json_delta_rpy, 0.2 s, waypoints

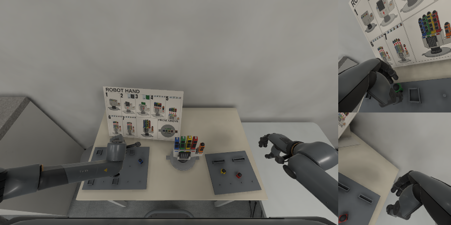R 392 -424 177, -1 0 -100, 100 -1 -1, 33, tips 17 22 124, 26 71 125, 6 72 124, -13 40 67. L 466 248 37, -1 0 -100, -87 -49 1, 33, tips 17 -22 124, 26 -72 125, 6 -71 124, -13 -40 67. Base. Head 0 53. Camera 125 0 800, 61 0 -79, 0 -100 0

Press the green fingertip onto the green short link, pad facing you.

{"right": {"position": {"x": -0.3, "y": 0.0, "z": 0.1}, "thumb": {"thumb_x": -0.1, "thumb_y": 0.1, "thumb_z": 0.0}, "index": {"index_x": -0.4, "index_y": -0.7, "index_z": 0.0}, "middle": {"middle_x": 0.0, "middle_y": -0.6, "middle_z": -0.1}, "ring": {"ring_x": 0.0, "ring_y": 0.0, "ring_z": 0.1}}, "left": {"position": {"x": 0.4, "y": 0.2, "z": -9.5}, "rotation": {"roll": 0.0, "pitch": -0.1, "yaw": 0.0}, "grip": 0.27, "thumb": {"thumb_x": 0.0, "thumb_y": -6.0, "thumb_z": 0.0}, "index": {"index_x": -0.5, "index_y": 6.0, "index_z": 0.0}, "middle": {"middle_x": 0.0, "middle_y": 5.0, "middle_z": 0.0}, "ring": {"ring_x": -0.2, "ring_y": 0.1, "ring_z": -0.6}}}
